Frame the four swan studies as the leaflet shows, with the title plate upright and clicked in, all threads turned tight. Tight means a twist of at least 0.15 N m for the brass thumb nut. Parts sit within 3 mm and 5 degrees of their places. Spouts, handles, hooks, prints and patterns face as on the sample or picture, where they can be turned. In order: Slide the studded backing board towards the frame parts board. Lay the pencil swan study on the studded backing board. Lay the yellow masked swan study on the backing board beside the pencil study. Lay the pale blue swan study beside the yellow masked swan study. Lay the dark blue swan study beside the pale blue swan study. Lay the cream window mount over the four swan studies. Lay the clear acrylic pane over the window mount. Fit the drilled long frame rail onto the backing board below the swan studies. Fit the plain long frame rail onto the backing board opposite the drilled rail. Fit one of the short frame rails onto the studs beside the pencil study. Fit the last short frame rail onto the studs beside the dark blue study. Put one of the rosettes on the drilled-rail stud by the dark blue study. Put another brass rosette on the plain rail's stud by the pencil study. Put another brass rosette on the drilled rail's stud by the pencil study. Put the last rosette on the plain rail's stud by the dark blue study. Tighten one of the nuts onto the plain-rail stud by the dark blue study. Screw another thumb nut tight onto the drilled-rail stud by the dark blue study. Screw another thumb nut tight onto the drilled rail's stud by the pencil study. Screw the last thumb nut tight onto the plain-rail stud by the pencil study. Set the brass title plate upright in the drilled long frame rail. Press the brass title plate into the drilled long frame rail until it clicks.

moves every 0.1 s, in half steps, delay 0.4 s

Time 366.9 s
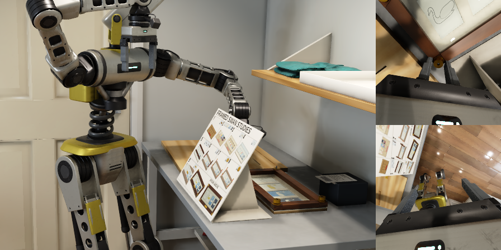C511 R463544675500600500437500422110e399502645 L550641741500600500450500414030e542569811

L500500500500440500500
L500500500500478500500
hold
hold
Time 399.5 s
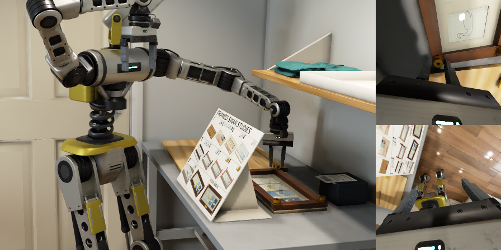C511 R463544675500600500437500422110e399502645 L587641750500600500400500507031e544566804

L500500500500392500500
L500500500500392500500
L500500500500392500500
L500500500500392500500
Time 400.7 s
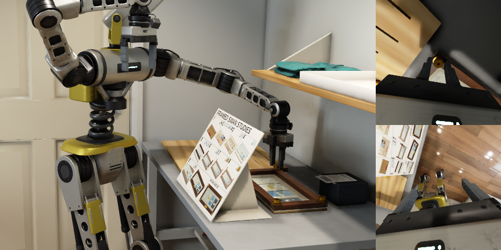C511 R463544675500600500437500422110e399502645 L587641750500600500569500428031e543568804

hold
L500500500
hold
hold
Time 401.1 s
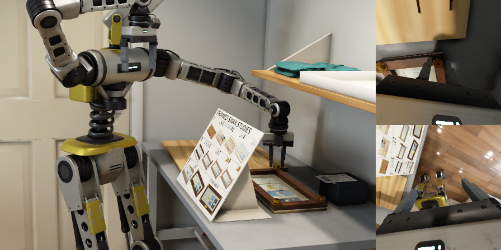C511 R463544675500600500437500422110e399502645 L587641750500600500600500494031e543568804

L500500498
L498500498500506500481
L498500498500544500500
L500500500500586500500
L500500500500604500500
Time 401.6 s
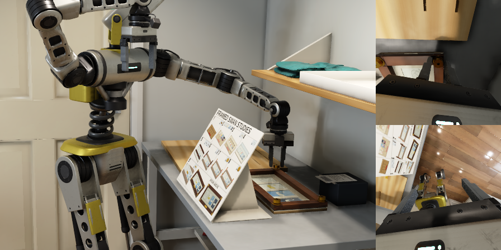C511 R463544675500600500437500422110e399502645 L587641750500600500600500498031e543568805

L500500500500606500500
L500500498500608500500
L500500498500608500500
L500500498500608498500
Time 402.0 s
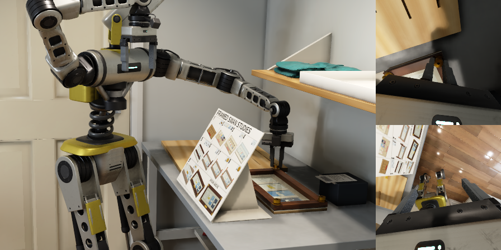C511 R463544675500600500437500422110e399502645 L587641750500600500591500458020e544568804

L502500498500608498500
L502500498500608500500
L502500498500608500500
L500500498500608500500
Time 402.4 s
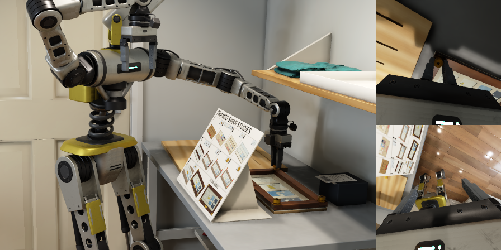C511 R463544675500600500437500422110e399502645 L587641750500600500533500406020e544567804

L501500496500608500500
L501500496500608500500
L501500496498610500500
L501500496498610500500e502492498
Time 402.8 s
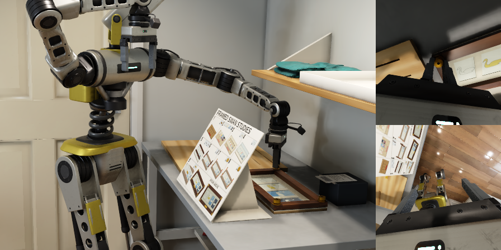C511 R463544675500600500437500422110e399502645 L587641750500600500455500411020e544567804

L501500496498608500500
L499500496500608500500
L499500496500608500500
L499500496498608500500
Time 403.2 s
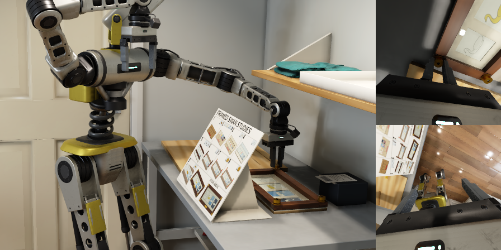C511 R463544675500600500437500422110e399502645 L587641750500600500404500472020e544567804

L499500496498608500500
L499500496500608500500
L499500496500608500500
L499500496500608500500
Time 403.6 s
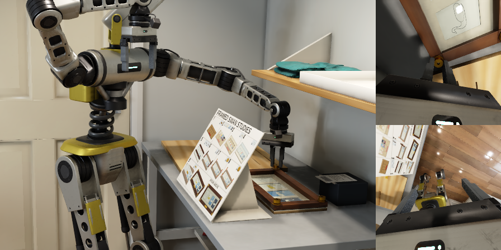C511 R463544675500600500437500422110e399502645 L587641750500600501413500549020e544566804

L496500497500608500500
L496500497500610500500
L498500498500602500500
L498500498500564502500
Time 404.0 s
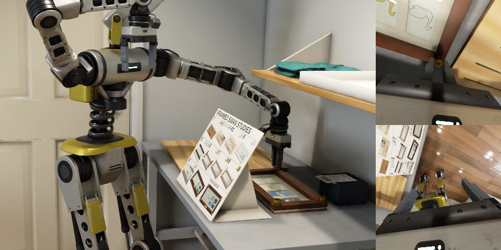C511 R463544675500600500437500422110e399502645 L588641750500600500475500597020e544565804

L498500498500516502511
L498500498500460500500
L498500500500414500500
L500500502500394500500e502496498
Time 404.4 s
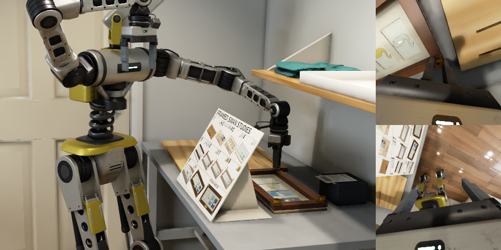C511 R463544675500600500437500422110e399502645 L587641750500600500547500588020e544565804

L500500502500392500500
L500500500500392500500
L500500500500392502500
L500500500500392500500
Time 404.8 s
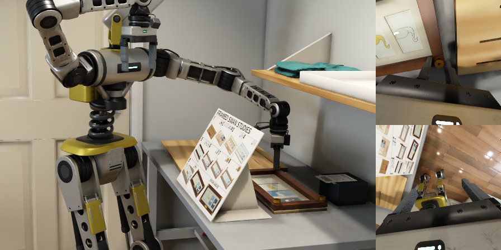C511 R463544675500600500437500422110e399502645 L587641749500600500511500599031e544566804

L500500500500392500500
L500500500498392500500
L500500500498392500500
L500500500500394500500
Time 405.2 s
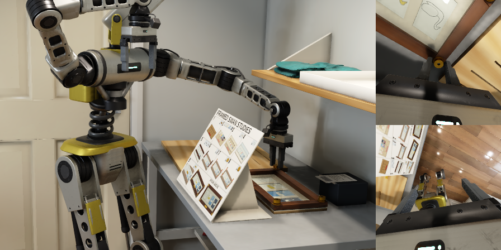C511 R463544675500600500437500422110e399502645 L587641749500600500436500577031e544565804

L500500500500394500500
L500500500500392500500
L500500502500392500500e502496498
L500500500500392500500
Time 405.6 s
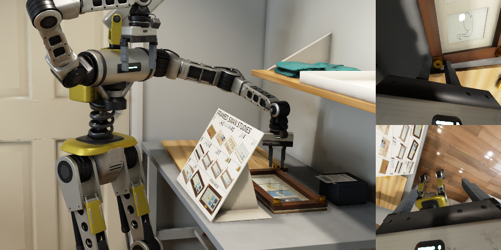C511 R463544675500600500437500422110e399502645 L587641749500600500400500507031e544566804

L500500500500392500500
L500500500500392502500
L500500500500392500500
L500500500500392500500
